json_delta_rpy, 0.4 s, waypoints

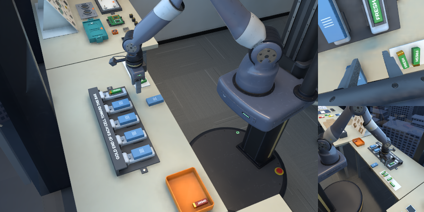R 420 -305 61, -1 0 -100, -20 -98 0, 47. Base. Camera 863 532 933, -38 -57 -73, -83 55 0

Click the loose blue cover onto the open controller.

{"arm": {"position": {"x": -17.7, "y": 11.6, "z": -21.9}, "rotation": {"roll": 0.2, "pitch": 0.1, "yaw": 0.0}}, "base": {"forward": 0.1, "left": 0.1, "turn_left": 0.0}}
